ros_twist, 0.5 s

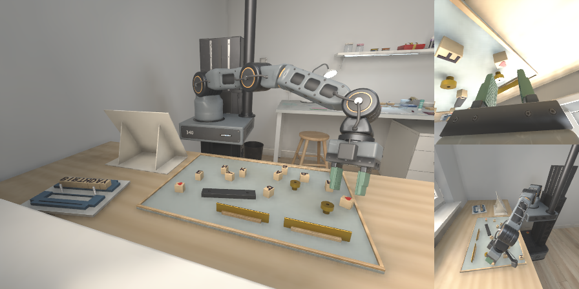R 515 508 62, 42 -9 -90, 51 85 16, 40. Base. Camera 996 362 312, -89 -31 -33, -32 95 -1

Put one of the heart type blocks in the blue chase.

twist: {linear: {x: 0.001, y: 0.001, z: -0.055}, angular: {x: 0.00, y: 0.01, z: 0.00}}
gripper: {position: 0.000}
cmd_vel: {linear: {x: 0.000, y: 0.000}, angular: {z: 0.000}}
